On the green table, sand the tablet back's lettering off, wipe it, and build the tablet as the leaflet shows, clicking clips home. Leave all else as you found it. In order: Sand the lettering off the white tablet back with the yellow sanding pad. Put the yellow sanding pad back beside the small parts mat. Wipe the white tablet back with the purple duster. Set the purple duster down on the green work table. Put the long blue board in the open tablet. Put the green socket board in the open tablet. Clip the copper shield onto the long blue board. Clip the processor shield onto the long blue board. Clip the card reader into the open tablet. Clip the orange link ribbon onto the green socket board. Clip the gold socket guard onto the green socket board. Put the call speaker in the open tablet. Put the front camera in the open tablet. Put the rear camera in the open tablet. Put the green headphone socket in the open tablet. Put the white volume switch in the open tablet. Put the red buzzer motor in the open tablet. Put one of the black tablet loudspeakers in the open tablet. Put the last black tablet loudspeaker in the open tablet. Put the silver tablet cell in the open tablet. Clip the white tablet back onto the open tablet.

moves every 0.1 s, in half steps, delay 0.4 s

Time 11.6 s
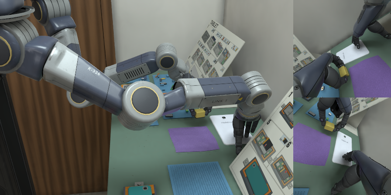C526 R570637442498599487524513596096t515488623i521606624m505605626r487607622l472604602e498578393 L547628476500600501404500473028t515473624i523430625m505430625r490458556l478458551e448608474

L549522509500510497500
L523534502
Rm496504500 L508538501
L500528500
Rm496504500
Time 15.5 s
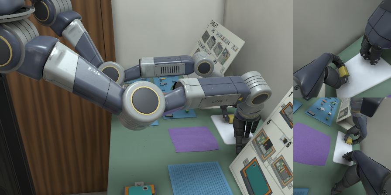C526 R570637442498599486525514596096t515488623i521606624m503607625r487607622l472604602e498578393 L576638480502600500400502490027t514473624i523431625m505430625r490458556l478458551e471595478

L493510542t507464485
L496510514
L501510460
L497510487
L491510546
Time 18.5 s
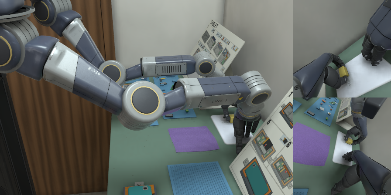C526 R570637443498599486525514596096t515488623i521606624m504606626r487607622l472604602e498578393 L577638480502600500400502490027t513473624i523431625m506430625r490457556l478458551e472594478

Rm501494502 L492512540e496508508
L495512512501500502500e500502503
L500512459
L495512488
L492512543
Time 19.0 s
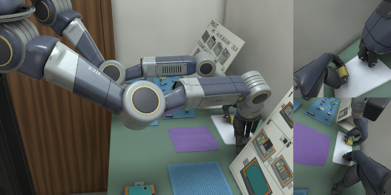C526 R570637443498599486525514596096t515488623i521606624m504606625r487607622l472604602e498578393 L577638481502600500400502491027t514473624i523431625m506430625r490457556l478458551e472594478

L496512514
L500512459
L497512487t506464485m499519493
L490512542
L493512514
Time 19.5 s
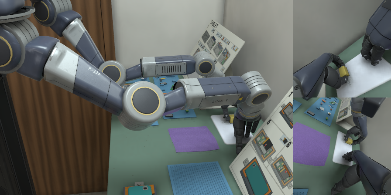C526 R570637442498599487525513596096t515488623i521606624m504607625r487607622l472604602e498578393 L576638484502600500400502491028t515473624i523431625m506430625r490457556l478458551e472594479

Rm501493503 L500514459
L497512487
L492512540e498506510
L495514512e499500498
Rm501493502 L500514459
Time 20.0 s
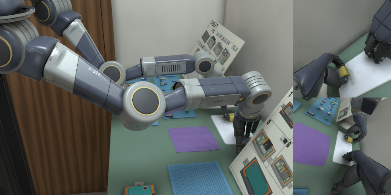C526 R570637442498599487525514596096t515488623i521606624m504607625r487607622l472604602e498578393 L576638484502600500400502491027t515473624i523431625m506431625r490457556l478458551e472595479

L497512487
Rm501494501 L490512542
L495514512
L500514459
L497512487
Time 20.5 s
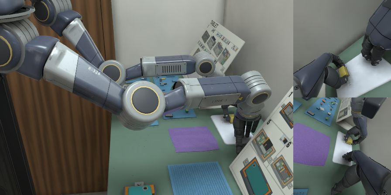C526 R570637443498599486525514596096t515488623i521606624m504606626r487607622l472604602e498578393 L577638481502600500400502491027t515473624i523431625m506431625r490457556l478458551e472593478

L490512542
L495514512
L498514457
L497512487
L490512542
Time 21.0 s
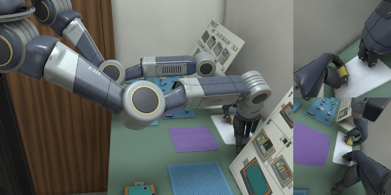C526 R570637443498599486525514596096t515488623i521606624m504606625r487607622l472604602e498578393 L577638481502600500400502491027t516473624i523431625m506431625r490457556l478458551e472594478

L495514512
L500514459t501463484m500517493
L497512487e501496492
L492512540
L495514512
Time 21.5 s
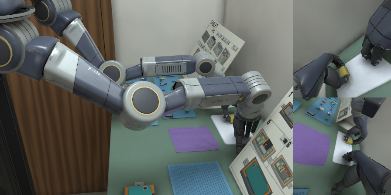C526 R570637442498599487525513596096t515488623i521606624m504607625r487607622l472604602e498578393 L576638484502600500400502491027t517473624i523431625m506431625r490457556l478458551e472594480

L498514460
Rm501493503 L495512488
L490512542t508464485i498520494m499520492
L495512512
L501512457
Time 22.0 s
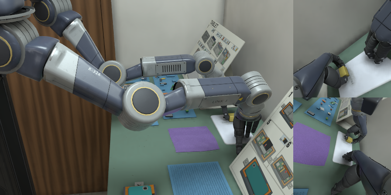C526 R570637442498599487525514596096t515488623i521606624m504607625r487607622l472604602e498578393 L577638484502600500400502491027t513473624i523431625m507430625r490457556l478458551e472594479

Rm501493502 L497512487
L490512542
L495514512
L500514459
Rm501494501 L497512487e501496492
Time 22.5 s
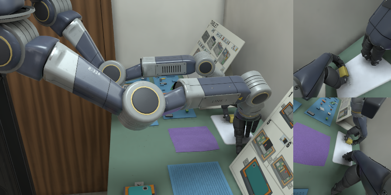C526 R570637443498599486525514596096t515488623i521606624m504606626r487607622l472604602e498578393 L577638480502600500400502491027t513473624i524431625m507430625r490457556l478458551e472594478

L490512542
L495514512
L500514459
Rm501493502 L497512487
L490512542
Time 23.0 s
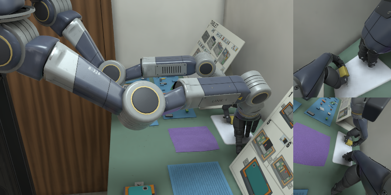C526 R570637443498599487525513596096t515488623i521606624m504606626r487607622l472604602e498578393 L577638481502600500400502491027t515473624i524431625m507431625r490457556l478458551e472594478

L495514512
L500514459
L497512487
L490512542
L495514512
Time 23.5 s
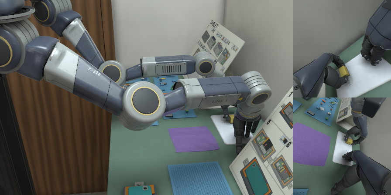C526 R570637442498599487525513596096t515488623i521606624m504607625r487607622l472604602e498578393 L576638484502600500400502491027t517473624i524431625m507431625r490457556l478458551e472594479

L499514454
L498512466
L493512511e499500498
L494514524
hold
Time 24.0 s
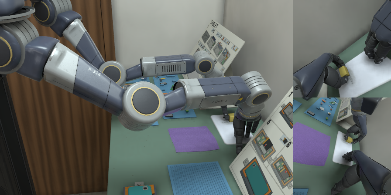C526 R570637442498599486525514596096t515488623i521606624m504607625r487607622l472604602e498578393 L577638484502600500400502491027t515473624i524431625m507431625r490457556l478458551e472594479

Rm501493503 L495512509
hold
L497514503
Rm501493502 L499514483
L498514473
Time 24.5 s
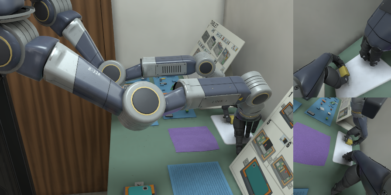C526 R570637442498599487525514596096t515488623i521606624m504607625r487607622l472604602e498578393 L577638481502600500400502491027t517473624i524431625m507431625r490457556l478458551e472594478

L495514512
L489514553
L494514515
L500514459
L495514488
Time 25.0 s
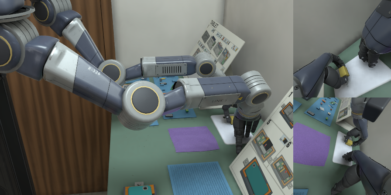C526 R570637443498599486525514596096t515488623i521606624m504606626r487607622l472604602e498578393 L577638479502600500400502491027t515473624i524431625m507431625r490457556l478458551e472593477

Rm501494501 L490514542
L495514512
L500514459
L495514488
Rm501494502 L490514542
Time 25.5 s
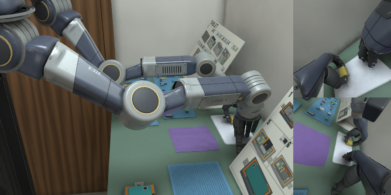C526 R570637443498599487525514596096t515488623i521606624m504606626r487607622l472604602e498578393 L577638481502600500400502491027t516473624i524431625m507431625r490457556l478458551e472594478

L495514512
L498514457e502490483
L495514488e500498490
Rm501494503 L490514542
L495514512
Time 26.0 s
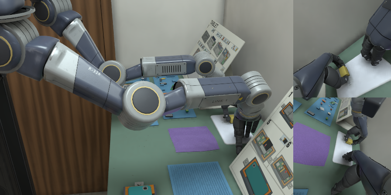C526 R570637442498599487525514596096t515488623i521606624m504607625r487607622l472604602e498578393 L577638484502600500400502491027t517473624i524431625m507431625r490457556l478458551e472594479

L500514459
L495514488
L490514542
L495514512
Rm501493501 L500514459
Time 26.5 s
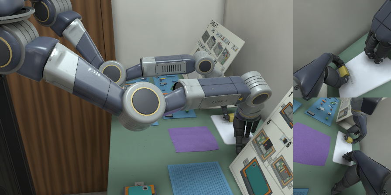C526 R570637442498599487525514596096t515488623i521606624m504607625r487607622l472604602e498579393 L577638484502600500400502491027t516473624i524431625m507431625r490457556l478458551e472594478

L495514488
L490514542
L495514512
L500514459
L495514488
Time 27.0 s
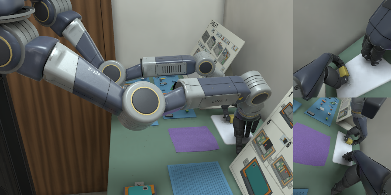C526 R570637443498599486525514596096t515488623i521606624m504606626r487607622l472604602e498579393 L577638480502600500400502491027t514473624i524431625m507431625r490457556l478458551e472594478

L490514542e498506510
L495514512
L500514459
L495514488
L490514542
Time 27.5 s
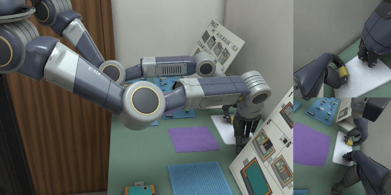C526 R570637443498599486525514596096t515488623i521606624m504606625r487607622l472604602e498579393 L577638481502600500400502491027t516473624i524431625m507431625r490457556l478458551e472594478

Rm501494503 L495514512
L500512456
L498504466
L493496511
L495490525
